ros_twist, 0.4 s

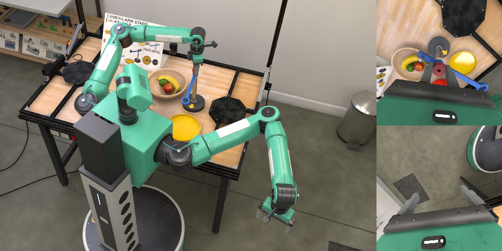R 80 -684 185, 0 0 -100, 0 100 0, 110. L 604 10 255, 0 0 -100, -75 -66 0, 32. Base. Camera -740 -764 1584, 57 34 -75, 55 -84 4

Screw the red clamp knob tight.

right_twist: {linear: {x: 0.000, y: 0.000, z: 0.000}, angular: {x: 0.00, y: 0.00, z: 0.00}}
right_gripper: {position: 0.110}
left_twist: {linear: {x: 0.002, y: -0.001, z: 0.000}, angular: {x: 0.00, y: 0.01, z: -2.06}}
left_gripper: {position: 0.000}
cmd_vel: {linear: {x: 0.000, y: 0.000}, angular: {z: 0.000}}
